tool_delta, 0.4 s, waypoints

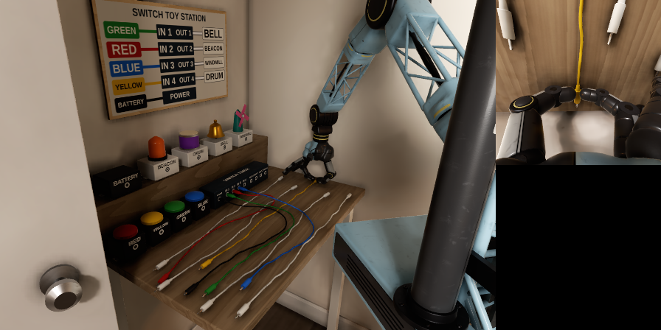R 276 521 1197, -2 100 6, -81 -6 59, 5, tips 0 -16 158, 30 125 157, 0 12 160, -30 120 161. Base. Camera 528, 0 35 94, 100 0 0

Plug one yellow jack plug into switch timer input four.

R500500498500500500495t500504497i500497503m500493497r500502498 B500500500
